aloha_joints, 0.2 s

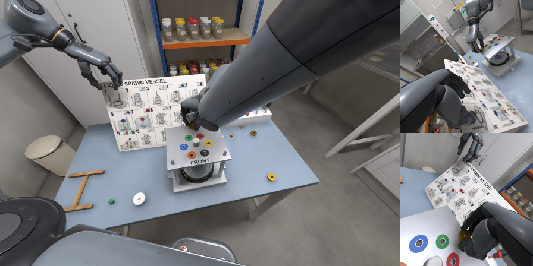R joints 162 20 -136 122 141 5 33, 468 103 196, 3 4 -100, 68 74 5, 19, tips 13 27 122, 25 63 124, 6 63 125, -14 43 57. L joints 62 95 -57 69 -44 89 102, 524 421 280, 0 0 -100, -33 94 0, 40, tips 16 -18 123, 26 -75 125, 6 -75 125, -13 -40 67. Torso joints 587. Base. Head 10 48. Camera 129 14 540, 66 12 -74, 18 -98 0
[1.079, 1.662, -0.993, 1.212, -0.762, 1.548, 1.780, 0.42, 0.016, -0.018, 0.123, 0.026, -0.075, 0.125, 0.006, -0.075, 0.125, -0.013, -0.040, 0.067, 2.834, 0.357, -2.367, 2.137, 2.467, 0.089, 0.570, 0.20, 0.013, 0.027, 0.122, 0.025, 0.063, 0.124, 0.006, 0.063, 0.125, -0.014, 0.043, 0.057, 0.587, 0.000, 0.000, 0.000, 0.179, 0.839]

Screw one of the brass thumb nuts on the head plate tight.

[1.075, 1.669, -0.992, 1.219, -0.757, 1.546, 1.778, 0.42, 0.017, -0.018, 0.123, 0.026, -0.075, 0.125, 0.006, -0.075, 0.125, -0.013, -0.040, 0.067, 2.921, 0.263, -2.376, 2.136, 2.573, 0.093, 0.659, 0.05, 0.028, 0.062, 0.107, 0.023, 0.042, 0.115, 0.006, 0.048, 0.117, -0.013, 0.042, 0.057, 0.587, 0.000, 0.000, 0.000, 0.179, 0.839]
